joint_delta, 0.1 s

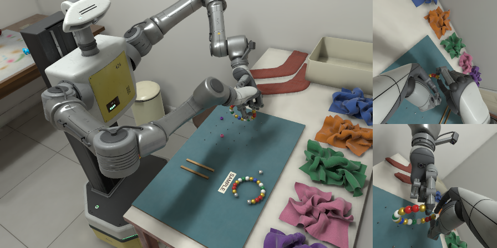R joints 89 43 -83 110 43 -38 51, 665 94 108, 33 19 -93, 46 82 33, 8, tips 17 35 122, 18 70 123, 7 48 69, -11 45 62. L joints 103 76 -105 126 95 -17 138, 613 98 139, 0 -98 -21, -59 -17 79, 1, tips 17 -38 134, 17 -63 135, 7 -49 68, -11 -47 60. Torso joints 510. Camera 888 -717 786, -41 64 -65, 89 45 -11

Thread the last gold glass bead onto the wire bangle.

R500500500500500500500503t500497500i500500500m500500507r500499506 L500500500500500500500499t507486495i503517493m500500500r500500500
